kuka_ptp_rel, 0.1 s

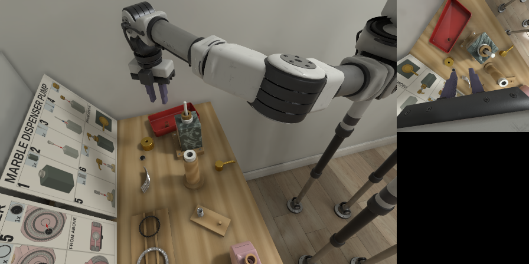R joints -44 107 89 86 73 93 -120, 797 0 225, 0 1 -100, -98 22 0, 28. Torso joints 636. Base. Camera 604 512 644, 11 -67 -74, -99 -10 -6

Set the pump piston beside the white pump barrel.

PTP_REL {A1 -2.31, A2 0.85, A3 -1.49, A4 3.86, A5 -1.18, A6 -0.16, A7 -1.88}
